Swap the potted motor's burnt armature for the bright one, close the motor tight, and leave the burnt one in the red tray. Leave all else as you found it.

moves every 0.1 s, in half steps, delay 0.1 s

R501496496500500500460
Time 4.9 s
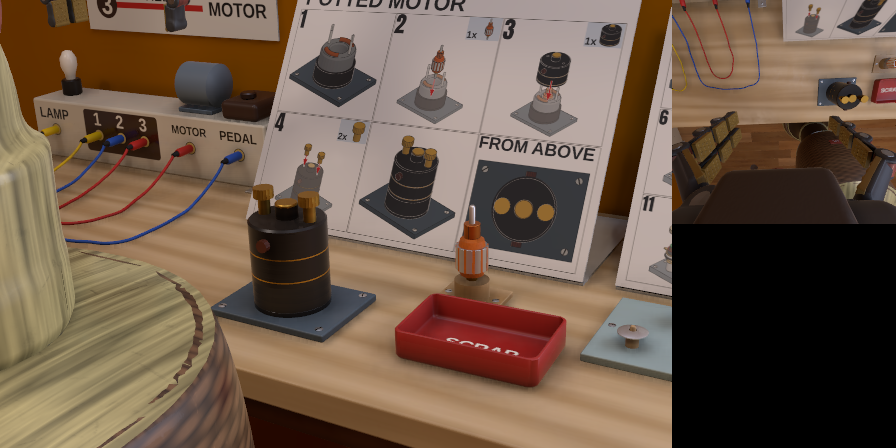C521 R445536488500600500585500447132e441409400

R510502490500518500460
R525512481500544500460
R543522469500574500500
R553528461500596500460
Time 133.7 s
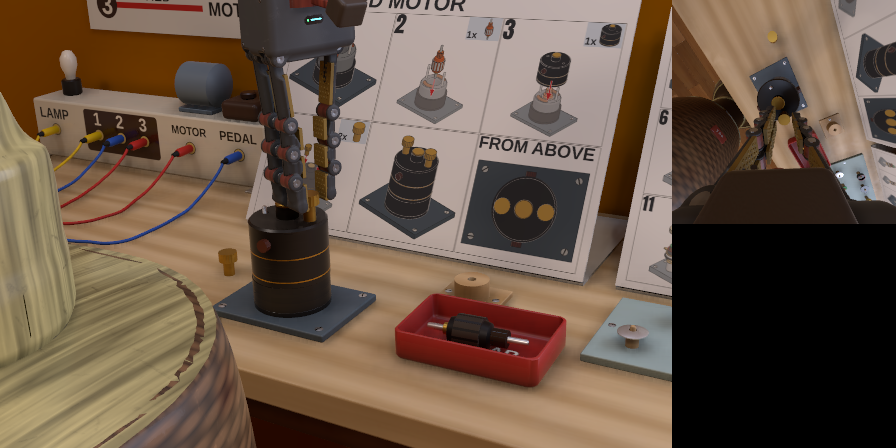C521 R490568458500600500567500574026e458417402

R499496497502372501500
R499496497500372500500
R501498496500372500500
R499498497500372500500
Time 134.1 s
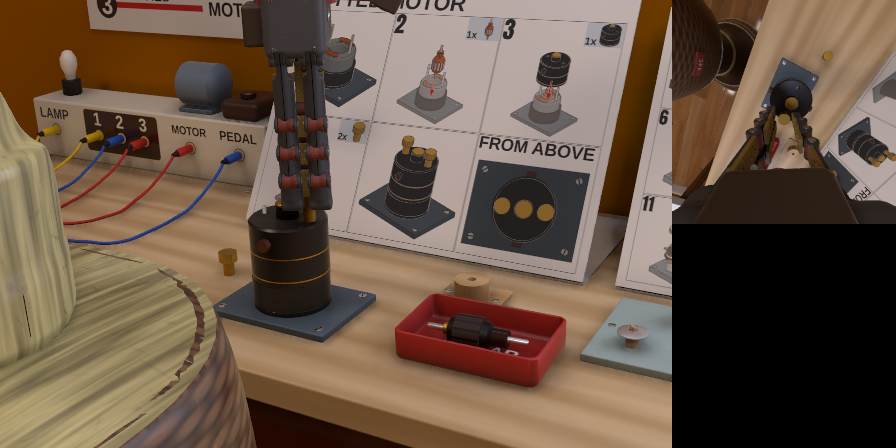C521 R490568458500600500484500599026e458417402

R501496498500380500488
R501496498500426500500
R501496496502486501500
R501498496502552501500
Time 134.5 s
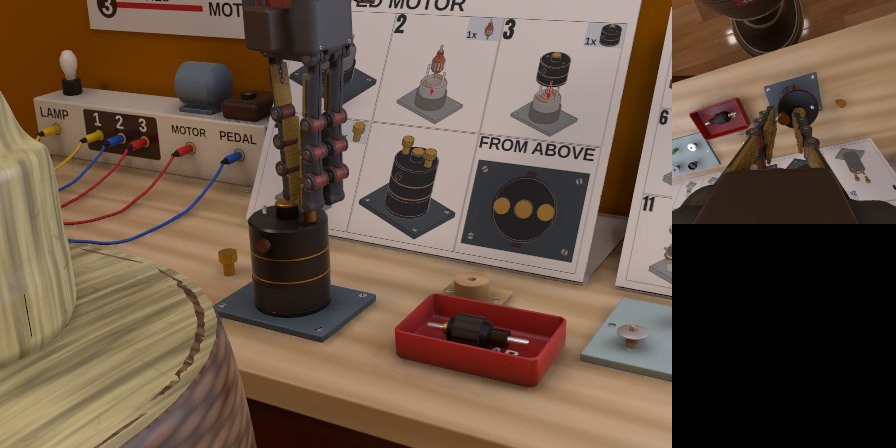C521 R490568458501600500427500568026e458417402

R501498496500600500500
R501498498500624500500
R501496498500628500500
R502496497500628500500
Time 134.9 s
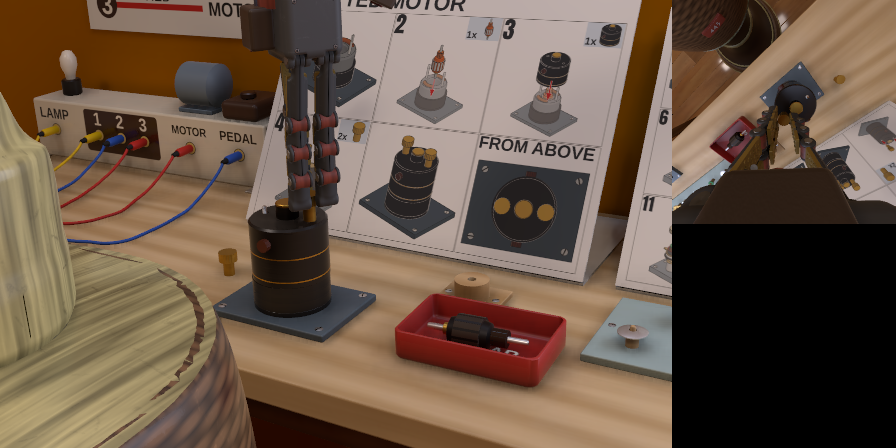C521 R490568458500600501486499599018e458417402

R501496496498628499500
R501496496498628499495
R501496496500628500500
R501496496500630500500
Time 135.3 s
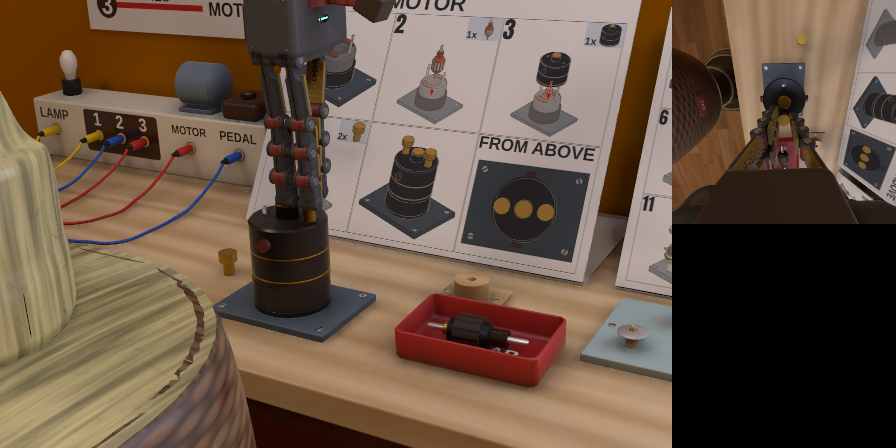C521 R490568458500600500560500580018e458417402

R501496496500630500500
R501496496500628500500
R501496496500628500500
R501496496500630500500
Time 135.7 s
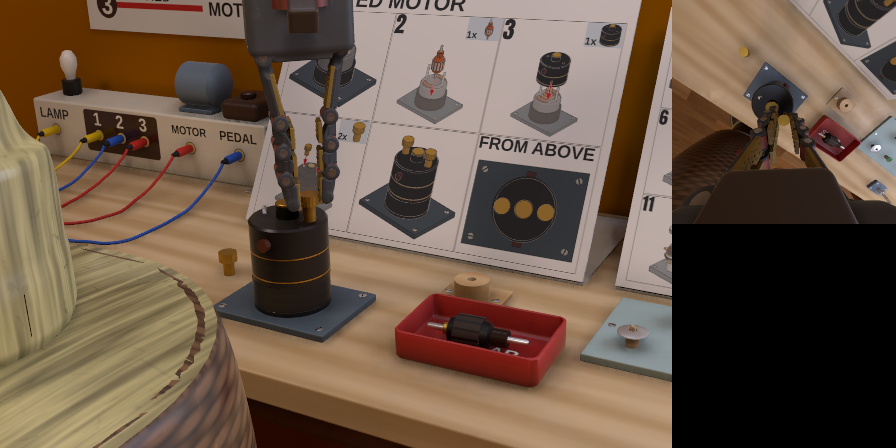C521 R490569458500600500600500492018e458417402

R499496494500630500500
R499496494500628500500
R499496494500628500500
R499496497500628500500
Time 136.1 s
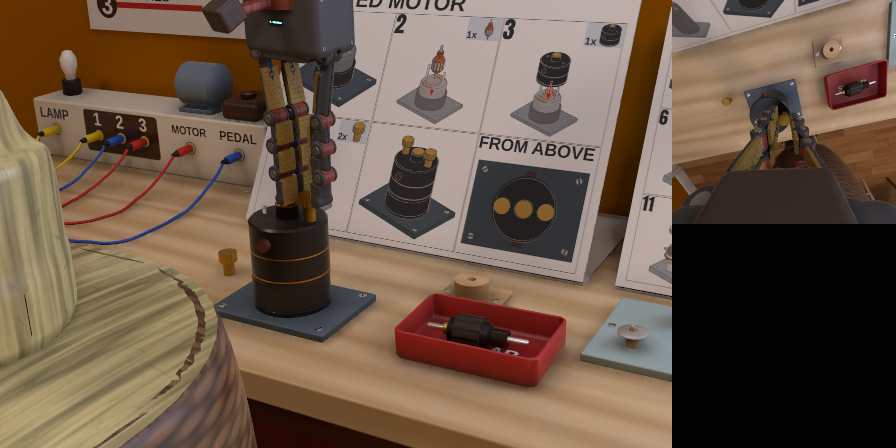C521 R491569458500600501565500424018e458417402

R499496497500628500500
R499496497500628500500
R499496497500630500500
R499496497500630500500
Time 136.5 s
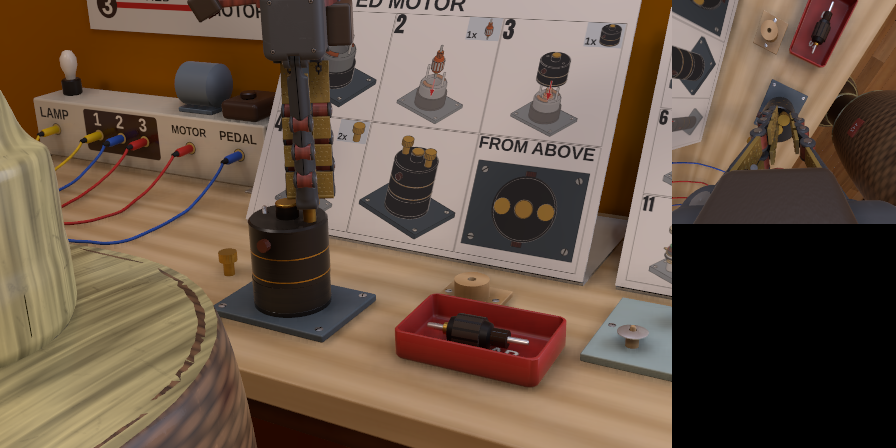C521 R490569458500600500470501404018e458417402

R499496497500630500500
R499496497500628500500
R499496497500628500500
R501496498500628500500
